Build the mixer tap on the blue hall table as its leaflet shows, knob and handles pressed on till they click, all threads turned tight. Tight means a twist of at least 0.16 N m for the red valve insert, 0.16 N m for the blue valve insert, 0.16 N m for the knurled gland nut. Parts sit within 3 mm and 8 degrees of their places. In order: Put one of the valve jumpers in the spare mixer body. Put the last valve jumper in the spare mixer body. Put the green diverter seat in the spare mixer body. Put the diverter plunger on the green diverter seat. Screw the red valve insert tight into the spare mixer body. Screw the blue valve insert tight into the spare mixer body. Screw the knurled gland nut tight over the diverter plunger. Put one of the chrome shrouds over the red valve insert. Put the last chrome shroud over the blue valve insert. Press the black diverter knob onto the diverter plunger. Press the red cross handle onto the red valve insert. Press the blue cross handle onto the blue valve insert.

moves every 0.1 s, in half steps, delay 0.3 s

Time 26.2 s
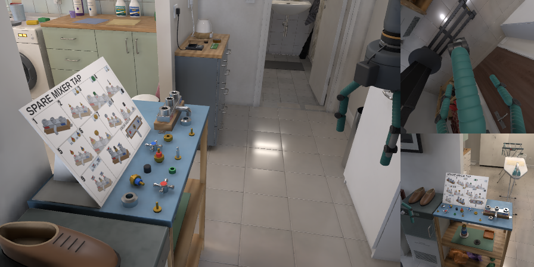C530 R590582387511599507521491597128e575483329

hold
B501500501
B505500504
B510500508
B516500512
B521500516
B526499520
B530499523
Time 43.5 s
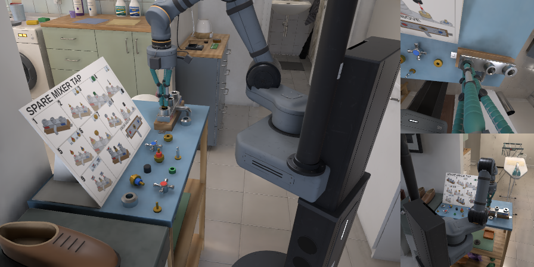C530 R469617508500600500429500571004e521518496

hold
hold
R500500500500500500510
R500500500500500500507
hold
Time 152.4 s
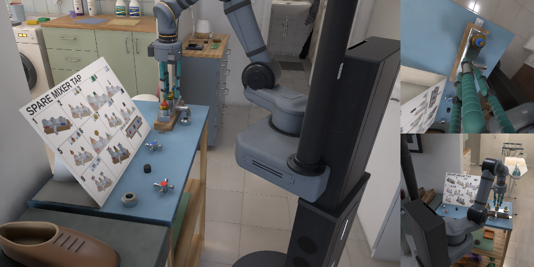C530 R472616527500600500550500587037e520519503

R500500500500394500500
R500500500500394500500
R498500501500394500500
R501500502500402500488
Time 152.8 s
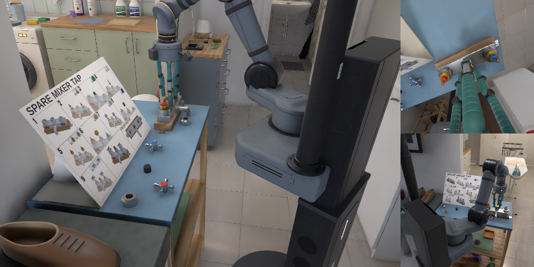C530 R472616527500600500465500594037e521519504

R500500500499436498500
R500500500499482498500
R499502498500538500500
R500502500501582502500
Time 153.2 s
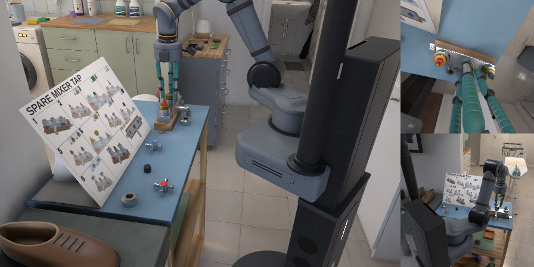C530 R472616527500600500415500552032e522520505

R500502500500602500500e501502502
R500502500498606501493
R500502500498606501504
R500502500500606500500
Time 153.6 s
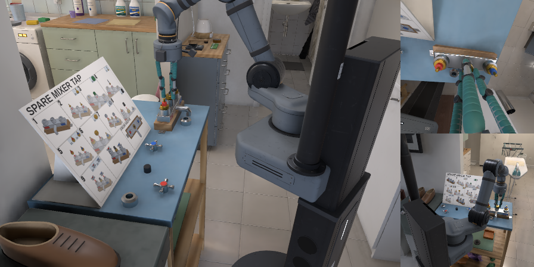C530 R472616527500600500440500580030e521520504

R500500500500606500500
R500500500500606500500
R500500500500606500500
R500500500500606500500
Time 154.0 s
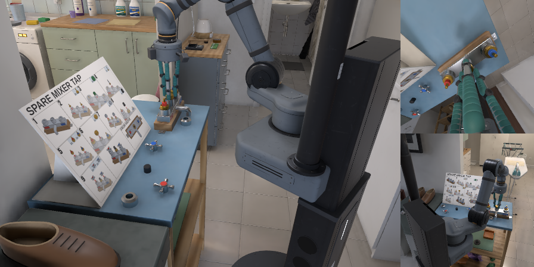C530 R472616527500600500515500599030e521520504

R500500500500604500500
R500500500500604500500
R500500500500606500500
R500500500500606500500
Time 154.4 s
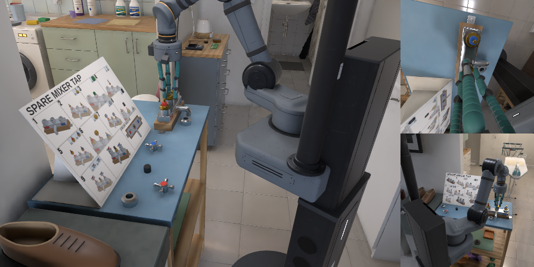C530 R472616527500600500580500559030e520519503

R500500500500606500500
R500500500501606502500
R500500500500606500500
R500500500500606500500
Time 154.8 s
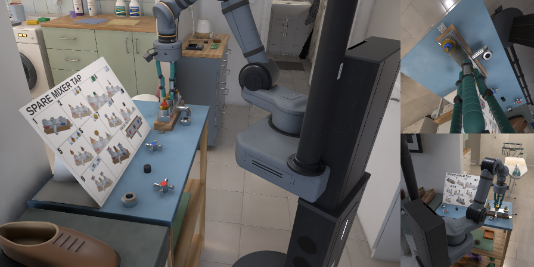C530 R472617527500600500599500485030e519518502

R500500500500604500500
R500500500500604500500
R500500500500606500500
R500500500500606500500
